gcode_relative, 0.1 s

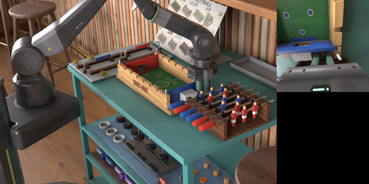R 507 -465 44, -1 0 -100, 95 -32 -1, 19. Base. Camera -849 -1341 897, 66 59 -46, 64 -77 -7

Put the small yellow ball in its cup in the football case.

G91 G1 X-0.3 Y-0.1 Z-1.4 A0.0 B0.0 C0.0 S14.6
